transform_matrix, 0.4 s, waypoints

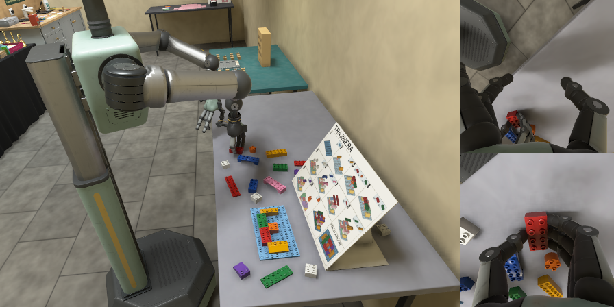R 500 61 774, 0 1 -100, 69 72 0, 27, tips 0 -23 144, 23 22 146, 0 22 146, -23 22 146. L 475 260 819, 0 1 -100, 92 39 0, 76, tips 0 48 145, 23 -102 129, 0 -46 146, -23 -101 131. Base. Camera 38 -1030 1558, 30 77 -57, 91 -40 -6
right matrix: -0.723 0.691 0.000 0.500 0.691 0.723 0.005 0.061 0.004 0.004 -1.000 0.774; gripper: 0.027; thumb: 0.000 -0.023 0.144; index: 0.023 0.022 0.146; middle: 0.000 0.022 0.146; ring: -0.023 0.022 0.146
left matrix: -0.395 0.919 0.002 0.475 0.919 0.395 0.007 0.260 0.006 0.004 -1.000 0.819; gripper: 0.076; thumb: 0.000 0.048 0.145; index: 0.023 -0.102 0.129; middle: 0.000 -0.046 0.146; ring: -0.023 -0.101 0.131
base: 0.000 0.000 0.000

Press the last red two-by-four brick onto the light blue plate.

right matrix: -0.723 0.691 0.000 0.501 0.691 0.723 0.005 0.060 0.003 0.004 -1.000 0.775; gripper: 0.011; thumb: 0.000 0.003 0.133; index: 0.023 0.007 0.141; middle: 0.000 0.007 0.141; ring: -0.023 0.007 0.141
left matrix: -0.395 0.919 0.001 0.476 0.919 0.395 0.009 0.260 0.008 0.004 -1.000 0.819; index: 0.023 -0.102 0.130; middle: 0.000 -0.047 0.146; ring: -0.023 -0.104 0.128
